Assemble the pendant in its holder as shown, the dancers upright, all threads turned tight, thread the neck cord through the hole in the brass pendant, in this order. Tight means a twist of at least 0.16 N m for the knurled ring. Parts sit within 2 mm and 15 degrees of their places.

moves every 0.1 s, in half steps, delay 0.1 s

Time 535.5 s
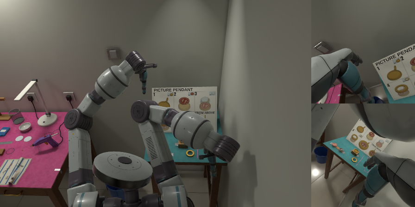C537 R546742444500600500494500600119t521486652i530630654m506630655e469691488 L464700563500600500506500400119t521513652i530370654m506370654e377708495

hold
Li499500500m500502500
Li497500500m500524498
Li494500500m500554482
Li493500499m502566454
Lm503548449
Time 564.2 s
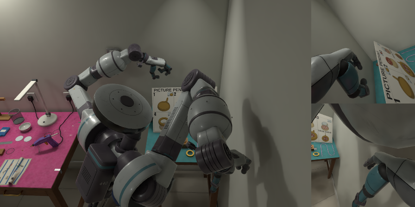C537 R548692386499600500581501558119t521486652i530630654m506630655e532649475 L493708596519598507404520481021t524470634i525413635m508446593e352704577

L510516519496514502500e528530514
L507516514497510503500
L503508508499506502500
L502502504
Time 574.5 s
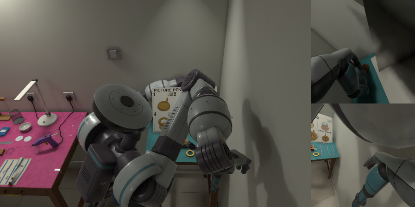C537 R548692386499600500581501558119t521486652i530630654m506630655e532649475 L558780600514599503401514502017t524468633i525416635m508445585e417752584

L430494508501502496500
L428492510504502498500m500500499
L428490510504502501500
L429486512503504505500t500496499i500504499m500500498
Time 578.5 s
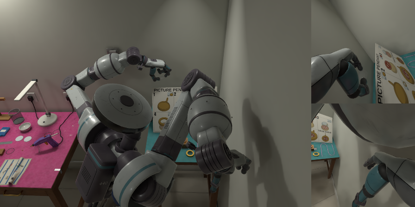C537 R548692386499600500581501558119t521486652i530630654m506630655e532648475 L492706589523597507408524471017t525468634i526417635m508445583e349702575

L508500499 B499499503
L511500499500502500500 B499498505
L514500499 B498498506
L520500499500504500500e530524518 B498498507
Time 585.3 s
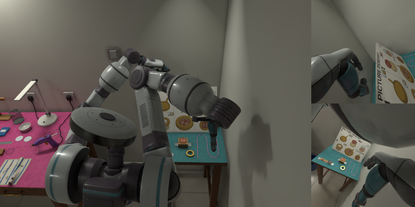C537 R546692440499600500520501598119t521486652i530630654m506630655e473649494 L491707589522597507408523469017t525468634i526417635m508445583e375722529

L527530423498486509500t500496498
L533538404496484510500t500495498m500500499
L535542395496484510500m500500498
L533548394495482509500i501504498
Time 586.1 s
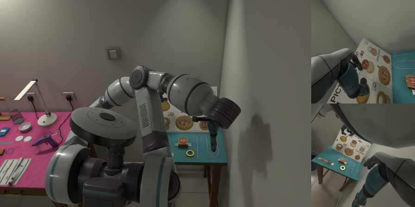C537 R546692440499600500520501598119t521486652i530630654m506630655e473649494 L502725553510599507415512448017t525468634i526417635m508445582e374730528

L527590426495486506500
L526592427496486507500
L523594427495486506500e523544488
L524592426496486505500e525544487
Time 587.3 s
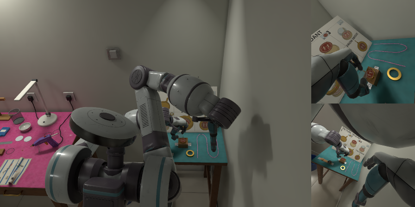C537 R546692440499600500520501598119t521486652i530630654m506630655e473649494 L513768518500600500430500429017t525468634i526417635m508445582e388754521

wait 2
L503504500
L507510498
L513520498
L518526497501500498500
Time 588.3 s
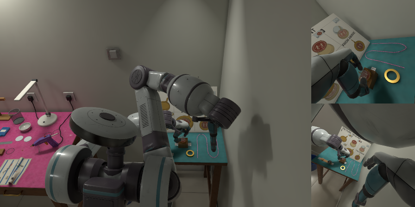C537 R546692440499600500520501598119t521486652i530630654m506630655e473649494 L518774518501600499430500429017t525468634i526417635m508445582e390758519

L500512500
hold
L500502500
hold
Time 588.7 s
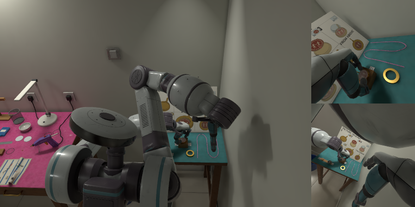C537 R546692440499600500520501598119t521486652i530630654m506630655e473649494 L518777517501600499430500429017t525468634i526417635m508445582e390758519

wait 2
Lt500498499i500502499
Lt500501500i500501500
Li500499500
Lt500501500
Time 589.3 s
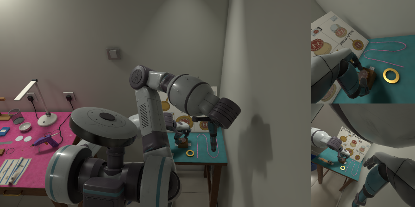C537 R546692440499600500520501598119t521486652i530630654m506630655e473649494 L518777517501600499430500429017t524468634i526417635m508445582e390758519

Lt500501500i500498500
Lt500504500i499496500m500501504
Lt500507501i499493500m500500507
Li499492501m500500508
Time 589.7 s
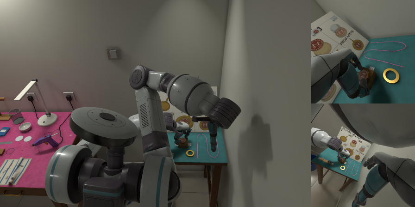C537 R546692440499600500520501598119t521486652i530630654m506630655e473649494 L518777517501600499430500429021t524471634i525414635m508446584e390758519

Lm500500506
Lt500502500m500500504
Lm500500503
hold
hold
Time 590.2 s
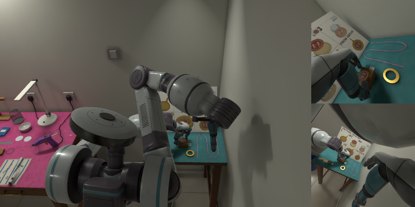C537 R546692440499600500520501598119t521486652i530630654m506630655e473649494 L518777517501600499430500429030t524477635i525407636m508446592e390758519

hold
L500496500
L500490500
L501484496500498500500
L502478489
L505482473500494500500
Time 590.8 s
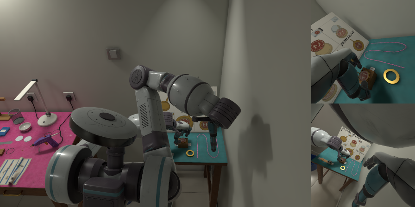C537 R546692440499600500520501598119t521486652i530630654m506630655e473649494 L518775517501600499430500428031t524477635i525407636m508446593e390758519

L511496454502488501500
L515512434500482503500
L517520422500480503500e553510490
L515522431502482501500e546486502
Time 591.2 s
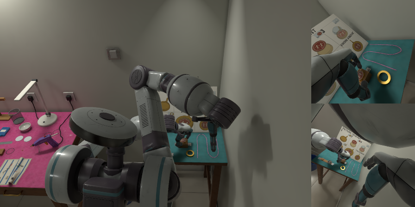C537 R545692440499600499520501598119t521486652i530630654m506630655e473649494 L520774509501600499436500423031t524477635i525407636m508446593e397759518

L512518449502488501500e533476507
L506510471502492501500e520484504
hold
L500502497
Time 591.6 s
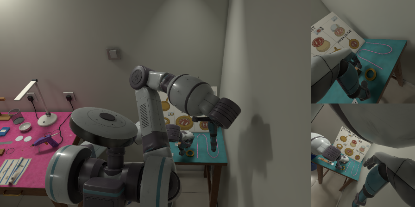C537 R546692440499600500520501598119t521486652i530630654m506630655e473649494 L522777498500600500444501417031t524477635i525407636m508446593e404757518

hold
hold
L507506498
L513512498
L521522494
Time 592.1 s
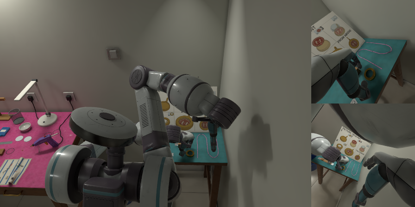C537 R546692440499600500520501598119t521486652i530630654m506630655e473648494 L523778498500600500444500417031t524477635i525407636m508446593e404757518

L524528494
L518530494
L508526499
L503518500
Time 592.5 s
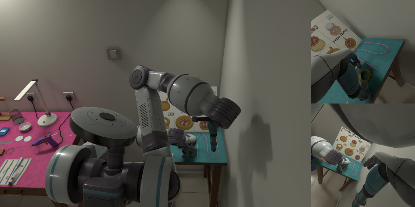C537 R546692440499600500520501598119t521486652i530630654m506630655e473648494 L527783497500600500444500417031t524477635i525407636m508446593e408759516

L500510500
L500506500
hold
hold
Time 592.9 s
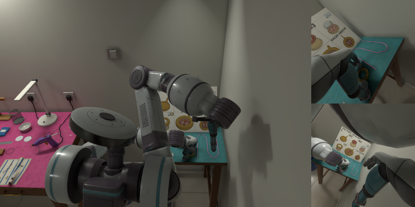C537 R546692440499600500520501598119t521486652i530630654m506630655e473648494 L527786496500600500444500417031t524477635i525407636m508446593e407761515

hold
Lt500496499i500504499
Lt500495499i501505499
hold
Lt500502500i500501499
Lt500499500i500503499m500500499
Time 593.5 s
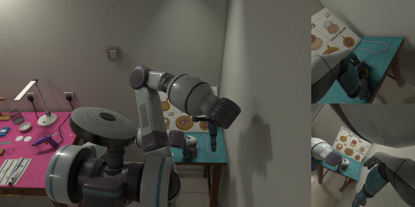C537 R546692440499600500520501598119t521486652i530630654m506630655e473648494 L527786497500600500444500417027t524475634i525410635m508446593e407761515

Lm500500496
L500496500t500497499
L500492500500498500500t500496498i500504499m500500496
L500482500500494500500m500500496e510490504
L500472500500488500500t500496499i500505499m500500496e518474510
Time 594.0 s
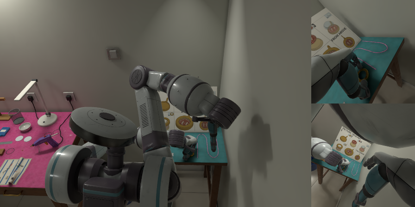C537 R546692440499600500520501598119t521486652i530630654m506630655e473648494 L527785497500600500444500417025t524474634i525411635m508446589e407760515

L500462500500484500500t500496499i501505499m500500496e523450520
L499460502500482500500t500495499i501506499m500500496e522438524
L495460509500476500500t500494498i501507498m500500496e520428525
L487468518499466502500e517422526
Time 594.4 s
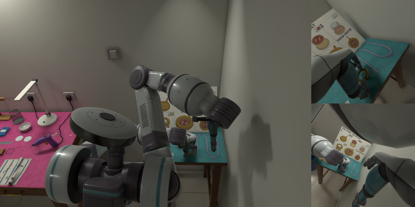C537 R546692440499600500520501598119t521486652i530630654m506630655e473649494 L527779497500600500453501412025t524474634i525411635m508445583e411752519

L479474527499456502500m500499497e516418524
L476478534500448500500e517418520
L473480537500444500500e517422517
L472478539500442500500e517418514
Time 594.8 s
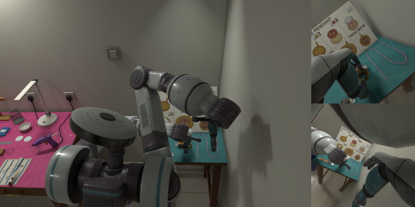C537 R546692440499600500520501598119t521486652i530630654m506630655e473649494 L523773501501600500480500402026t524474634i525411635m508445580e414737523

L472480539500442503500e517400514
L473480537500444503500e516386512
L478484531500452503500e512402508
L483488523499466502500e509434502
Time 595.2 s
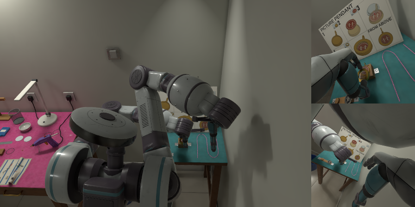C537 R546692440499600500520501598119t521486652i530630654m506630655e473649494 L517769509501600500519500402026t524474634i525411635m508444579e417718526

L491492513499480502500e508462499
hold
L499500502
hold
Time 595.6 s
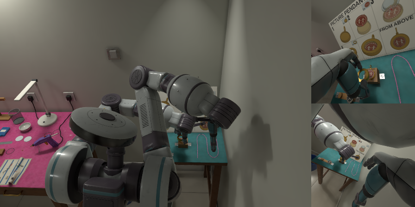C537 R546692440499600500520501598119t521486652i530630654m506630655e473649494 L515768512500600500536500407026t524474634i525411635m508444579e418709527

hold
L503504503e503490500
L506510508e503480500
L511518515e507468498
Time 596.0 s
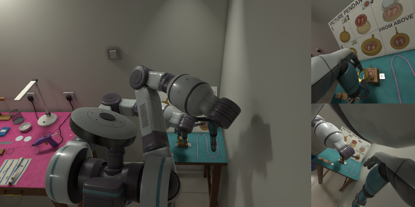C537 R546692440499600500520501598119t521486652i530630654m506630655e473649494 L515769513500600500536500407026t524474634i525411635m508444579e418708527

L514522520e511462496
L513524516e511468496
L508520512e508474497
L503518505e505476497
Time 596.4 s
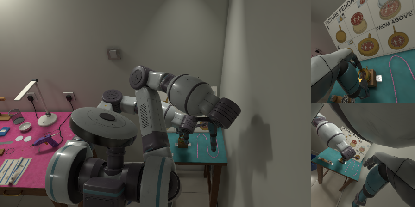C537 R546692440499600500520501598119t521486652i530630654m506630655e473649494 L518773516500600500536500407026t524474634i525411635m508444579e420702526

L502514504e501478498
L500512500e501480498
L500508500e501480498
Le501484498
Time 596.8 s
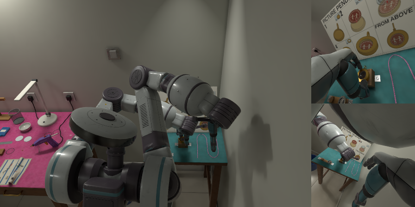C537 R546692440499600500520501598119t521486652i530630654m506630655e473649494 L518776517500600500536500407026t524474634i525411635m508444579e421698525

hold
hold
L500500500500510500500
L500500500500520500500
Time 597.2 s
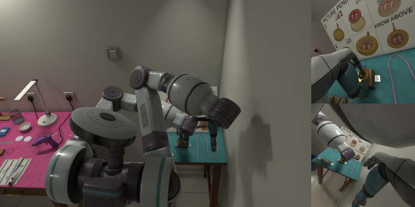C537 R546692440499600500520501598119t521486652i530630654m506630655e473649494 L518776517500600500535500406026t524474634i525411635m508444579e422696525

L500502500500532500500
L500502500498542499500e461482509
L500502500498550499500
L500502500498558499500
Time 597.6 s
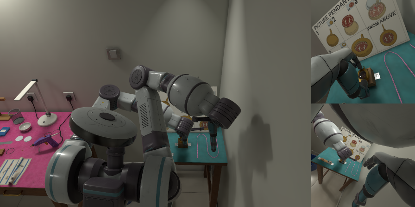C537 R546692440499600500520501598119t521486652i530630654m506630655e473648494 L518776517500600500512500401026t524474634i525411635m508444579e417694526

L500502500498574499500e429484512
L499502502498592499500
L499502502498606499500e392488512
L499502502498610499500
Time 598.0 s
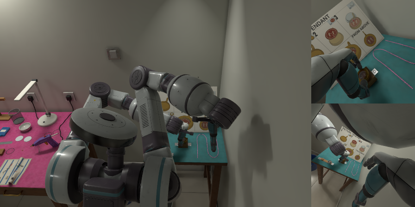C537 R546692440499600500520501598119t521486652i530630654m506630655e473649494 L518776517499600500467500406026t524474634i525411635m508444579e404690528

L500502500497602497500e410490504
L500504500497590497500e440478499
Re501502498 L501502498496580499500e466462494
L501502498496570499500
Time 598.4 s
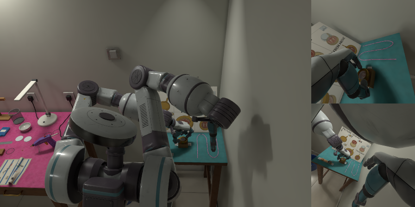C537 R545692440499600500520501598119t521486652i530630654m506630655e473649494 L518776517499600501413500450026t524473634i525411635m508444579e388687529

L500502500496560499500e490484496
L500502500498554499500
L500502500498554499500
L501502498497554500500
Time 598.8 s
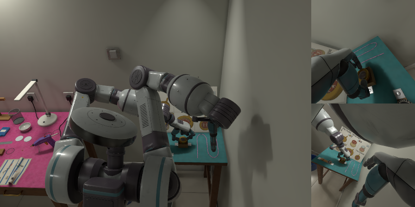C537 R546692440499600500520501598119t521486652i530630654m506630655e473649494 L518776517500600501400500497026t524473634i525411635m508444579e385682528

L501502498497556500500e491604513
L501502498499558502500e495622512
L500504500500560500500
L501504498499568502500
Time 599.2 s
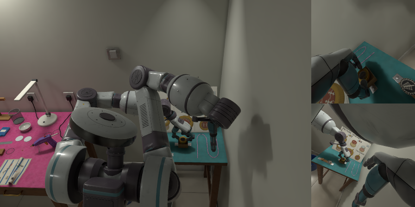C537 R545692440499600500520501598119t521486652i530630654m506630655e473649494 L519776517500600500406500535026t524473634i525411635m508444579e383699530

L501504498499580502500
L501504498500592503500e580548495
L500504497500602503500
L500502497500600503500e605516488
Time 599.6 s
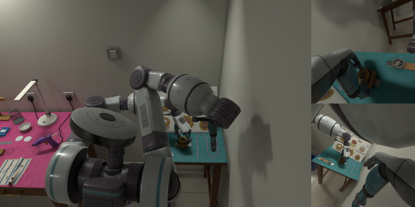C537 R545692440499600500520501598119t521486652i530630654m506630655e473649494 L519776517501600500440501580026t524473634i525411635m508444579e392714530

L500504497500582503500
L501502498502556504500
L498502499502528504500
hold
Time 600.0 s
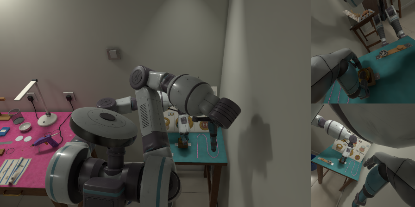C537 R546692440499600500520501598119t521486652i530630654m506630655e473649494 L519776517501600499487501599026t525474634i525411635m508444579e409717528

hold
Lt501495499i501506499
Lt500498500i500502500
Lt500501500i500499500
hold
Lt500501500i500498500
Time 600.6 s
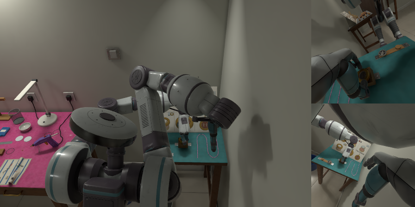C537 R546692440499600500520501598119t521486652i530630654m506630655e473649494 L519776516501600499488501599026t524474634i525411635m508444579e411717528

L500502500t500502500i500498500
L500500500500496500500
L500498500500478500500e478494504
L499498502500454500500t500500499m500501506
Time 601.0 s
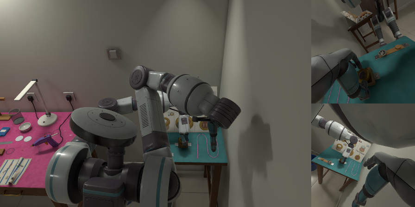C537 R546692440499600500520501598119t521486652i530630654m506630655e473649494 L519777516500600500488500599029t524476634i525409635m508444579e411717528

L497496500502424501500m500502509e420486513
L497496500501400498500t500499500m500502509e393476514
L497494503500396497500m500500507
L497494503498406496500m500499505e411456505
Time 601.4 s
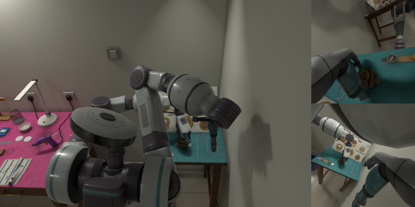C537 R546692440499600500520501598119t521486652i530630654m506630655e473649494 L519776516498600501444498583028t524476633i525409635m508447588e397713530

L500496500500416497500
L502496501501426496500e453428499
L500498500501434496500
L499498502501438496500
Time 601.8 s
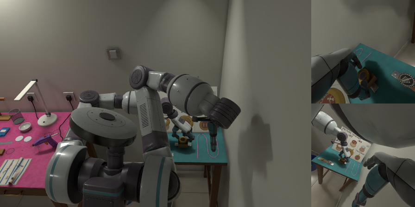C537 R545692440499600500520501598119t521486652i530630654m506630655e473649494 L519776517498600500409498542028t524475634i525409635m508446592e385702531

L497498500500440497500
L498500499501440498500e489486498
L500500500501438498500e486550504
L500502503501436498500e489572506
